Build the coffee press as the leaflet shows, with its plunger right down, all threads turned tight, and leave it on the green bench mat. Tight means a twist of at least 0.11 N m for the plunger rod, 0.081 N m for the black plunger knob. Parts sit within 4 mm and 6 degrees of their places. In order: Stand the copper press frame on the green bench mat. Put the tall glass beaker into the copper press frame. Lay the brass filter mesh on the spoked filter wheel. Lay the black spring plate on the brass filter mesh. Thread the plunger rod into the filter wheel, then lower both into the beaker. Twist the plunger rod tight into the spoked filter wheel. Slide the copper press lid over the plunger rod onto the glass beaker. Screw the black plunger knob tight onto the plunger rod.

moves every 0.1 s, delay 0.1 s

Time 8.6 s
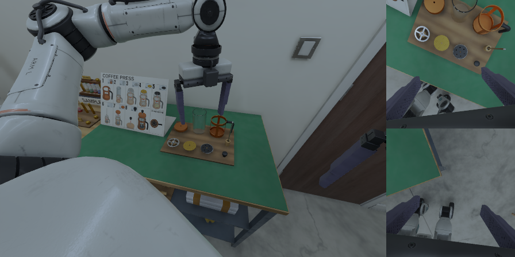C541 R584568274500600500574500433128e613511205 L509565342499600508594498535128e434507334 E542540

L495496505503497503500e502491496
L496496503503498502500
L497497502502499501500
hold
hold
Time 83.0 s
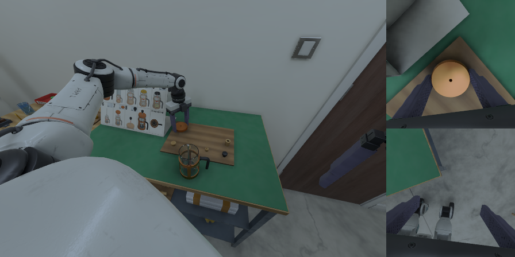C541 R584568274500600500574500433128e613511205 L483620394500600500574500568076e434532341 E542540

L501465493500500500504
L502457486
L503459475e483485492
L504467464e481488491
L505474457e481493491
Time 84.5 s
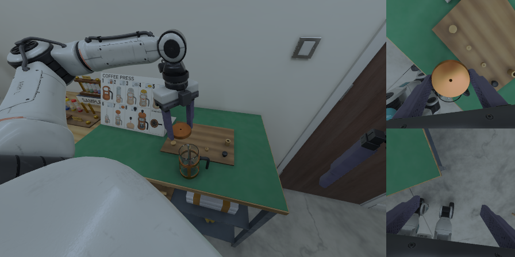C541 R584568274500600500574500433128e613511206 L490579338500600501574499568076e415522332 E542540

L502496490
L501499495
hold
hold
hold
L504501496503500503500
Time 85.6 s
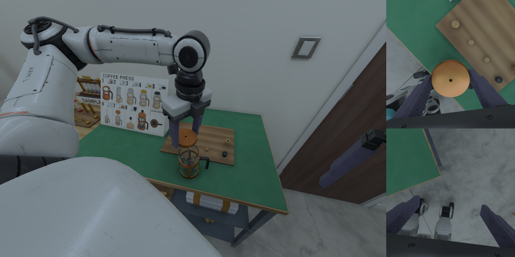C541 R584568274500600500574500433128e613511205 L495580329489599513574499568076e429512335 E542540

L503507497502500503500
L501505499
L500505500
L500505500
L501504499
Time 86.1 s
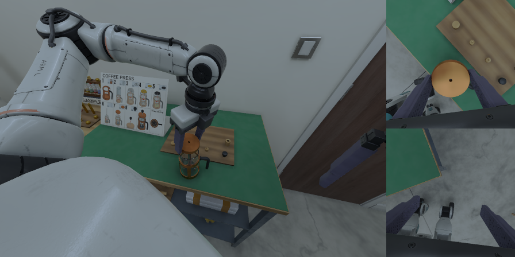C541 R584568274500600500574500433128e613511205 L497583327484597518574500568076e436509336 E542540

L502503498
L501503499500500499500
L500504500498500498500
L500506500495500495500
L500506500492500493500e477511498
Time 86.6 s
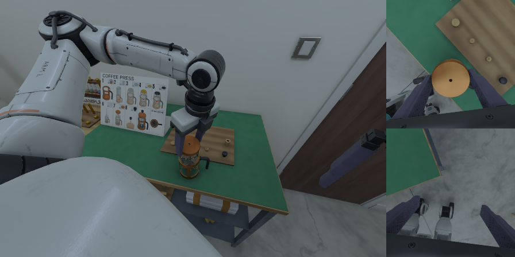C541 R584568274500600500574500433128e613511205 L497585327485597517574500568076e435511336 E542540

L499503500494500495500
L499500500498500498500
hold
L501500500
hold
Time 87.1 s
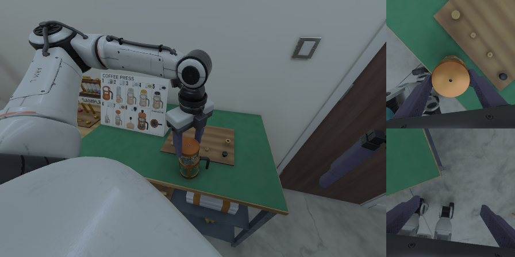C541 R584568274500600500574500433128e613511205 L497587327492599509573500568076e429514336 E542540

L500503501499500499500
L500505501498500498500
L500505501
L500503501499500499500
L501503500
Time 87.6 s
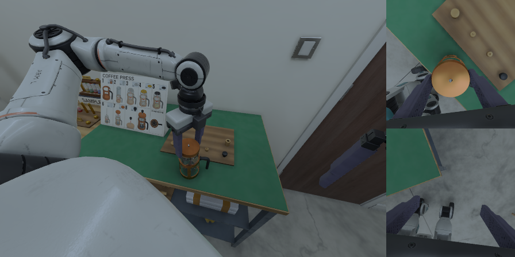C541 R584568274500600500574500433128e613511205 L497589327494600507574500568076e428516336 E542540

L501504499
L501504498
L501504499
L500505500497500498500
L499505500495500496500
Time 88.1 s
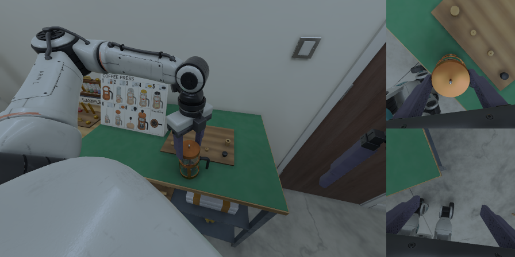C541 R584568274500600500574500433128e613511205 L498591327494600507574499568076e428517336 E542540

L499505501496500496500
L500503501497500497516
L500502500
L500501500
hold
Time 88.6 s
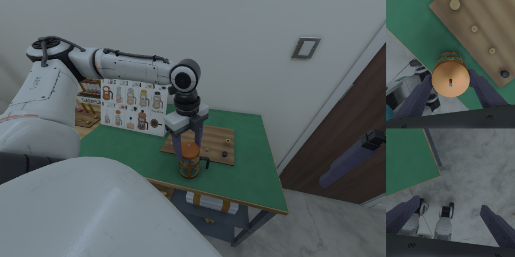C541 R584568274500600500574500433128e613511205 L497593327500600500574500568076e423521335 E542540

hold
hold
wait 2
L500488500
L501476500
L504467502500499500500
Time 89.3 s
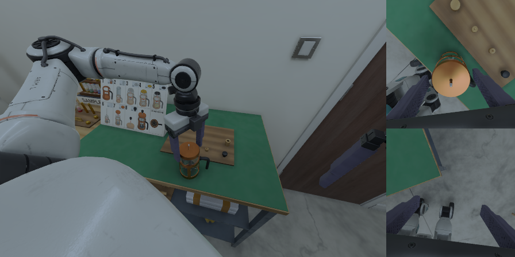C541 R584568274500600500574500433128e613511205 L497591327500600500574500568092e423520335 E542540

L509465504500498500493
L519475508500497500500e518482501
L528490512500496500500e527483504
L536506516500496500500e535489507
L542518519500496500500e540495508
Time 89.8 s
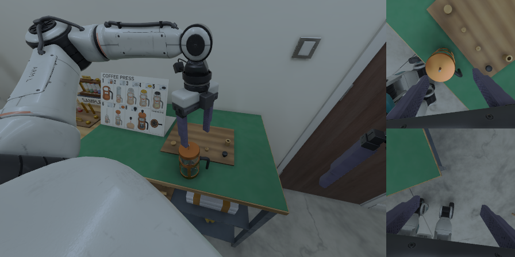C541 R584568274500600500574500433128e613511205 L505577331500600500570500571092e430512335 E542540

L544522520500496499493
L543524519501496499500
L540528518501495499493
L537534516501495499500
L529541513501496499493e531514503
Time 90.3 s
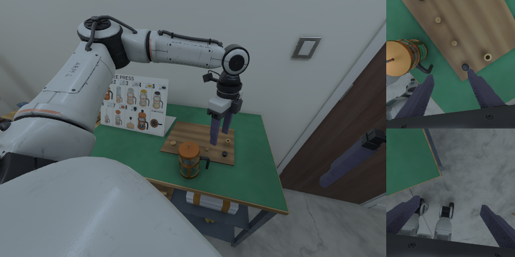C541 R584568274500600500574500433128e613511205 L528589341499600500564501577071e454513339 E542540

L520544510501496499500
L511538506500497499493
L504529503500498499500
L501518501501498499493
L501510500
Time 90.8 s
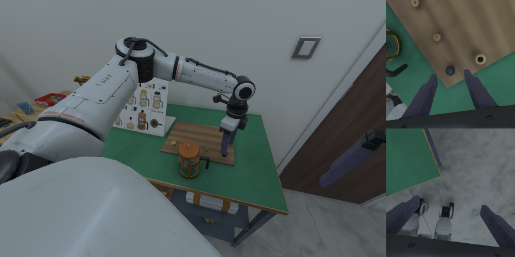C541 R584568274500600500574500433128e613511205 L538609345500600500559501581057e466521341 E542540

L500504500500500500494
hold
hold
L499508499
L498516499500500499495
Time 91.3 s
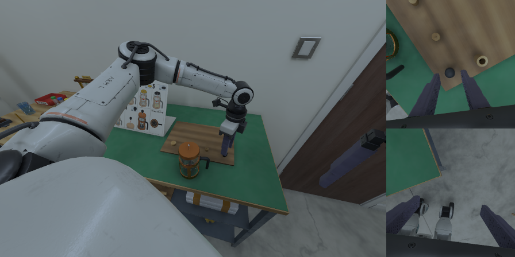C541 R584568274500600500574500433128e613511205 L538612345500600500559500581044e466523341 E542540

L498519500
L499516501
L500512500
L500507500e503501500
Le503497499
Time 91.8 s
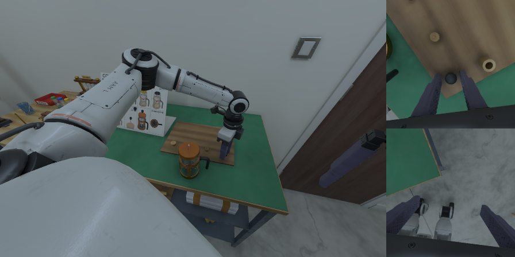C541 R584568274500600500574500433128e613511205 L537620345501600500559500581039e466527342 E542540

hold
hold
hold
L500500500500500500461
hold
hold
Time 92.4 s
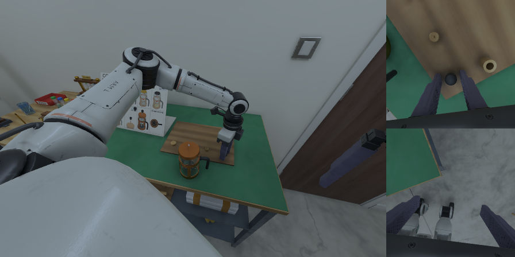C541 R584568274500600500574500433128e613511205 L537621345501600500559500581039e467526342 E542540

hold
hold
hold
L500498500
L500489500
L499477500500498500500
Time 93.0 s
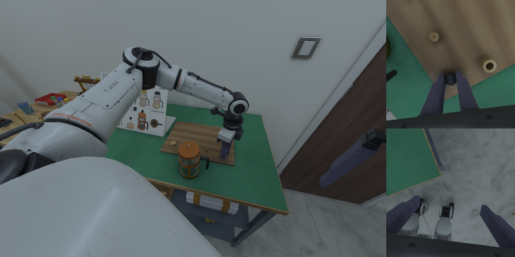C541 R584568274500600500574500433128e613511205 L537620345501600500559500581022e467526342 E542540

L496464498500496500500
L492455496500496500500
L484454493500496501500
L477457490500496501500e475478495
L471462486499496501500
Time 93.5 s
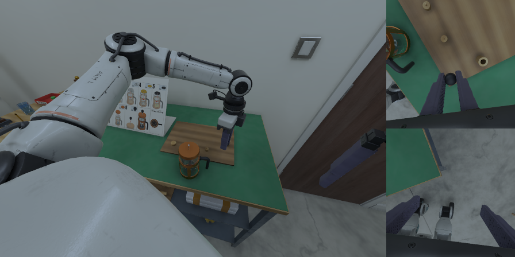C541 R584568274500600500574500433128e613511205 L533601343501600501554499584022e459517341 E542540

L465467484499496501500
L461472483499496500500
L458476482500496500500
L458479481500496501500
L460481481499496501500e463500490
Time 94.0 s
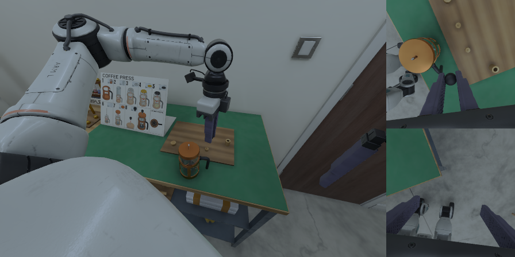C541 R584568274500600500574500433128e613511205 L514583335502600501547498588022e438512337 E542540

L467484485499496501500
L476488489499497501500
L485493493
L492497496
L496499499
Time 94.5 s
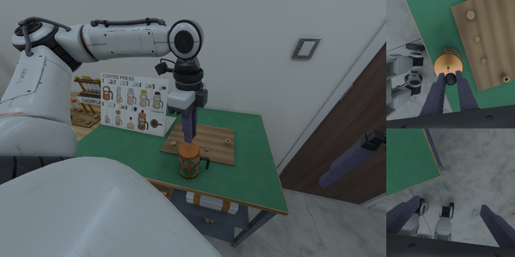C541 R584568274500600500574500433128e613511205 L499576327501600500542499591022e423514333 E542540

hold
L500500500
hold
L500501500
L500508500
L500516500
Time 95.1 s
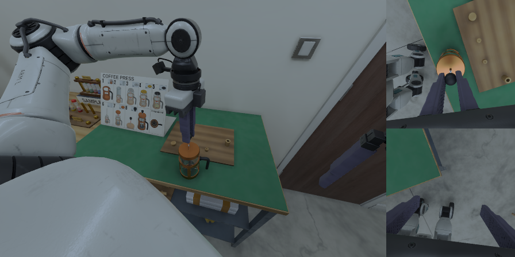C541 R584568274500600500574500433128e613511205 L498576327501600500542500591022e422514333 E542540

L501515500
L501511500
L500509500
L500508500500503500500
L500505500500523500500
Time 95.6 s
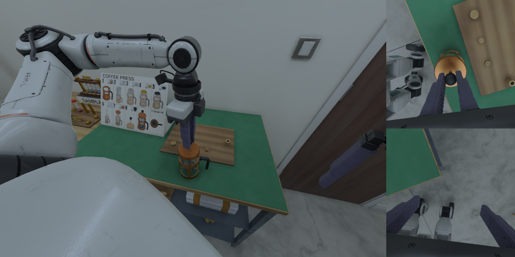C541 R584568274500600500574500433128e613511205 L498582327501600500542500591022e422516334 E542540

L500505500500544500500e500504501
L500505500500553500500e500504501
L500505500500555500500e500504501
L500505500500555500500e500504501
L500505500500555500500e500506502
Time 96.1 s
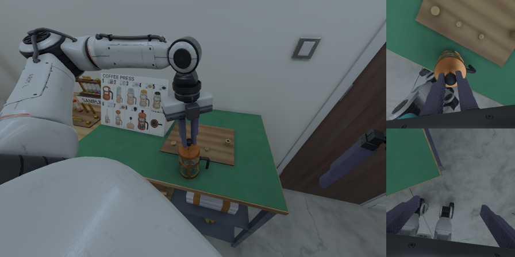C541 R584568274500600500574500433128e613511206 L498582327500600500596500529022e423517334 E542540

L500505500500556500500e500505502
L500505500500556500500e500503501
L500505500500555500500
L500505500500555500500
L500505500500555500500
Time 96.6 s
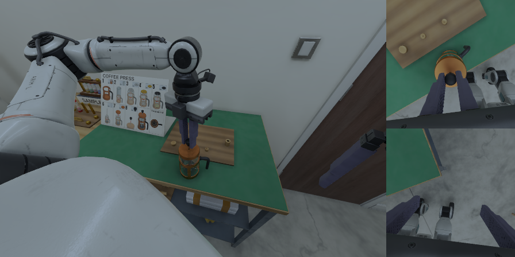C541 R584568274500600500574500433128e613511206 L498582327500600500574500432022e423519335 E542540

L500505500500556500500
L500505500500556500500e501501500
L500505500500555501500
L500505500500555501500
L500505500500556500500
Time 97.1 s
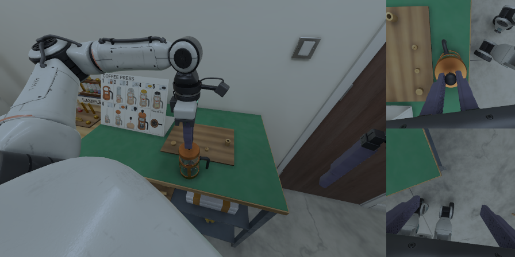C541 R584568274500600500574500433128e613511206 L498582327500600500479500402022e423521336 E542540

L499505500500556500500
L500505500500555500500e500503501
L500505500500555500500e500501500
L500505500500556500500e499502500
L500505500500556500500
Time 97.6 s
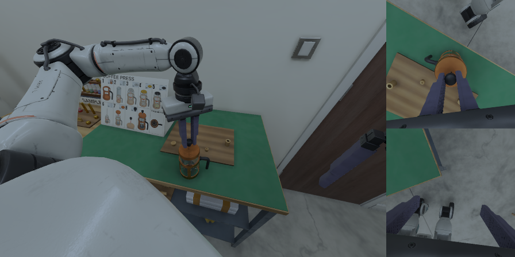C541 R584568274500600500574500433128e613511206 L498582327500600500405500468022e424522336 E542540

L500505500500555500500
L500505500500555500500
L500505500500556500500e499502500
L500505500500556500500
L500505500500555500500
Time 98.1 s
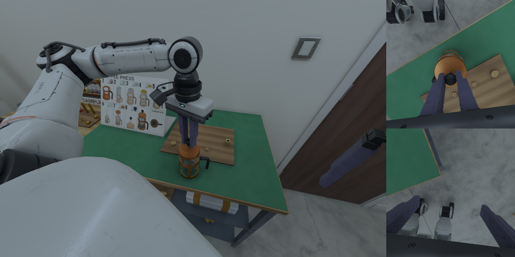C541 R584568274500600500574500433128e613511206 L498582327500600501425499566022e424524337 E542540

L500505500500555500500
L500505500500552500500
L499505500500533501500e500500500
hold
hold
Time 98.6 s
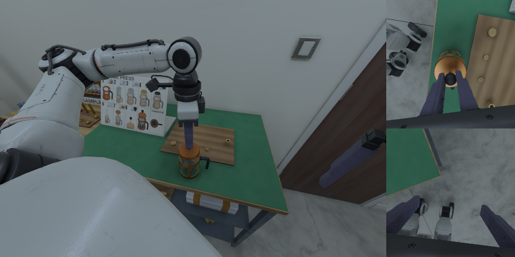C541 R584568274500600500574500433128e613511206 L498582327501600501495499600022e424526337 E542540

hold
L500503500500501500513
L500500500500497500500
L500500500500478501500
L500500500500458501500
L500500500500449500500
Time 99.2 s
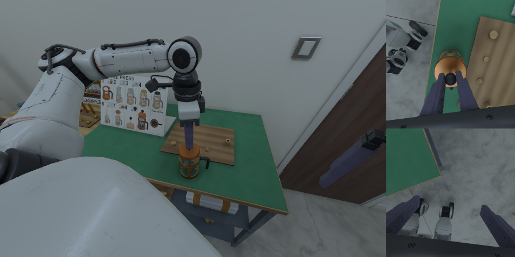C541 R584568274500600500574500433128e613511205 L498582327500600501481500598022e424525337 E542540

L500500500500448499500e498495498
L500500500500448500500
L500500500500448500500
L500500500500447500500
L499500500500447500500e500497499
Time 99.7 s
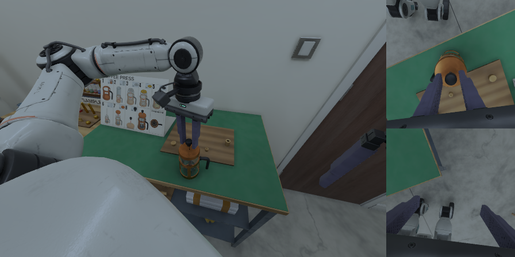C541 R584568274500600500574500433128e613511205 L498582327500600500408500540035e424524337 E542540

L500500500500448500500
L500500500500448500500
L500500500500448500500e501497499
L500500500500448500500
L500500500500447500500e500494498
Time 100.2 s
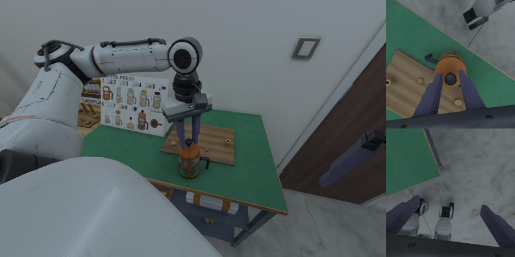C541 R584568274500600500574500433128e613511205 L498582327500600500417500444035e423523336 E542540

L500500500500447500500
L500500500500448500500
L500500500500448500500
L500500500500448500500e499496499
L500500500500448500500
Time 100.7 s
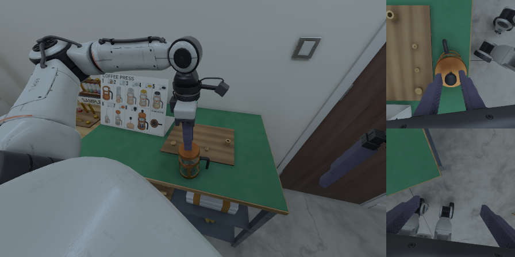C541 R584568274500600500574500433128e613511205 L498582327500600500501500400035e423521336 E542540

L500500500500448500500
L500501500500447500500e499495498
L500500500500447500500
L500500500500448500500
L500500500500448500500
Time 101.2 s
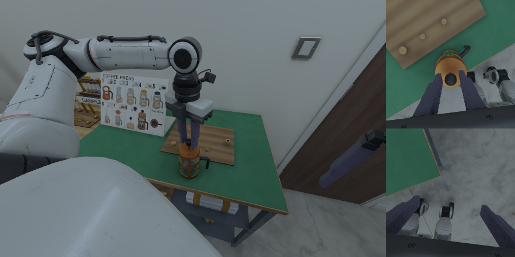C541 R584568274500600500574500433128e613511205 L498582327500600500585500447035e423519335 E542540

L500500500500448499500e498497498
L500500500500448499500
L500500500500447500500
L500500500499447500500e500495498
L500500500500451500500
